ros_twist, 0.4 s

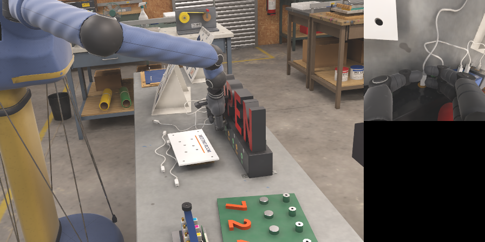R 772 -338 38, 5 50 -87, -6 87 49, 3, tips 0 -16 160, 15 8 160, -15 12 161. Base. Camera 496 -1861 673, 8 93 -37, 99 -12 -8

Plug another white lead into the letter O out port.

twist: {linear: {x: 0.000, y: 0.000, z: 0.000}, angular: {x: 0.00, y: 0.00, z: 0.00}}
gripper: {position: 0.021}
thumb: {thumb_x: 0.000, thumb_y: -0.068, thumb_z: 0.031}
index: {index_x: 0.000, index_y: 0.070, index_z: 0.020}
middle: {middle_x: 0.000, middle_y: 0.065, middle_z: 0.018}
cmd_vel: {linear: {x: -0.001, y: 0.000}, angular: {z: -0.001}}
